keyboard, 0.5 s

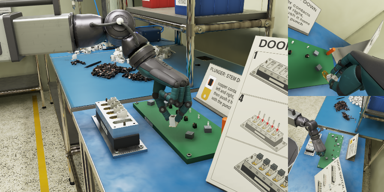R 57 284 661, 2 99 -16, 96 -6 -28, 10, tips 15 35 122, 24 61 122, 6 59 123, -8 28 67, -17 31 59. Base. Camera 368, -1 34 94, 100 4 0

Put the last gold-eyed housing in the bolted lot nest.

> a35 r17 w9 i1 q45 l3 x10 ring 0 1 -3
